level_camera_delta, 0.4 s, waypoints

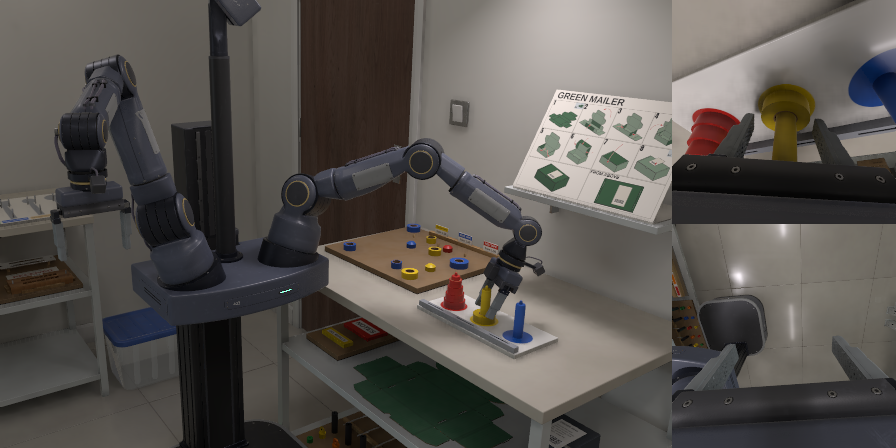R -455 428 1207, 0 100 0, -81 0 -59, 110. L 392 707 1573, -40 91 -6, 14 0 -99, 68. Base. Camera 754, 0 30 96, 100 -1 0

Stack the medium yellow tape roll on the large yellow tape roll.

R500500500500500500500 L485402524500501499500 B500500500
